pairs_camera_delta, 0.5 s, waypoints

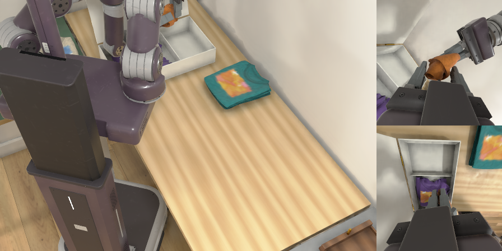R -45 -417 1719, 0 63 77, 63 60 -49, 9. L -84 -389 1709, 77 -50 40, 44 -6 -90, 61. Base. Camera 1313, 0 -63 -78

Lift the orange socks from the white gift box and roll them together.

R: position x=+0 y=+0 z=+0 rotation rx=+0.0 ry=+0.1 rz=+0.1 grip=-4 | L: position x=+0 y=+0 z=+0 rotation rx=-0.1 ry=+0.0 rz=+0.0 grip=-15 | base forward=+0 left=+0 turn_left=+0.0
